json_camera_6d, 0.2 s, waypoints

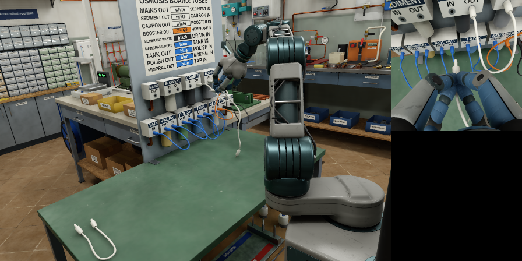R 93 -175 1144, -44 57 69, 88 45 19, 0, tips 0 -7 160, 11 0 160, 0 12 157, -12 0 158. Base. Camera 538, -8 -94 -34
{"arm": {"position": [0.093, -0.175, 1.144], "rotation": [0.199, -0.687, 0.699, 0.875, 0.445, 0.189], "gripper": 0.000, "thumb": [0.000, -0.007, 0.160], "index": [0.011, 0.000, 0.160], "middle": [0.000, 0.012, 0.157], "ring": [-0.012, 0.000, 0.158]}, "base": [0.000, 0.000, 0.000]}

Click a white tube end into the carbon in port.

{"arm": {"position": [0.068, -0.195, 1.160], "rotation": [0.021, -0.748, 0.663, 0.889, 0.318, 0.330], "gripper": 0.000, "thumb": [0.000, 0.008, 0.152], "index": [-0.009, 0.000, 0.149], "middle": [0.000, -0.002, 0.150], "ring": [0.002, 0.000, 0.150]}, "base": [0.000, 0.000, 0.000]}
